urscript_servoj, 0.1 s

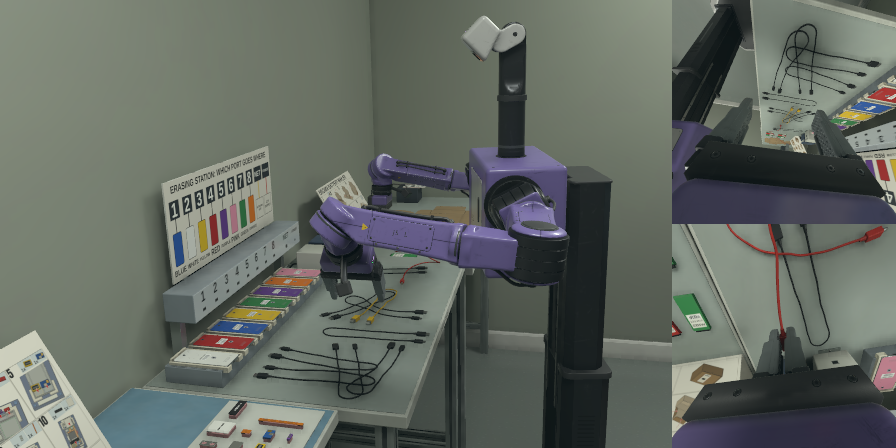R joints 148 113 43 99 -65 -124 48, 368 -586 126, 3 0 -100, 21 98 1, 10. L joints 153 90 34 110 -18 -109 -44, 398 330 241, -12 -56 -82, 98 -20 0, 84. Torso joints 836. Base. Camera 316 1574 691, 9 -97 -24, -100 -8 -5
servoj([2.5762, 1.9726, 0.7526, 1.7352, -1.1263, -2.1565, 0.8460]) # right
rq_move(229) # right
servoj([2.6670, 1.5665, 0.5874, 1.9249, -0.3113, -1.9062, -0.7736]) # left
rq_move(27) # left
set_torso([0.836])
set_base([0.000, 0.000, 0.0000])

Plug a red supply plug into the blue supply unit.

servoj([2.6087, 1.6999, 0.4224, 1.5025, -1.1317, -1.7420, 0.6245]) # right
rq_move(255) # right
servoj([2.6671, 1.5675, 0.5876, 1.9236, -0.3092, -1.9093, -0.7734]) # left
set_base([0.000, 0.000, -0.0002])
